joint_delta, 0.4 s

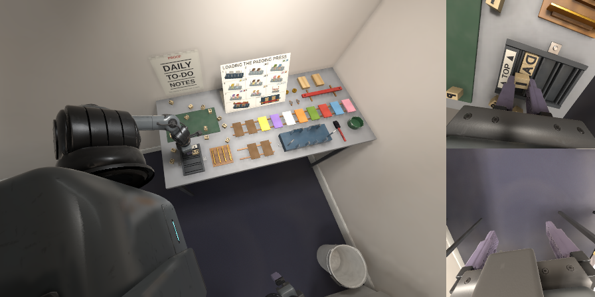R joints -23 14 -13 121 54 -99 -36, 274 -281 1001, 0 0 -100, 0 -100 0, 94. L joints -41 42 4 96 -44 -39 -125, 144 450 862, 0 0 -100, -6 -100 0, 25. Torso joints 676. Base. Head 66 69. Camera 183 51 1784, 15 33 -93, 91 -41 0

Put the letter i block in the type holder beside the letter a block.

R500501499501500500501500 L490518478510521507449489 B500500500
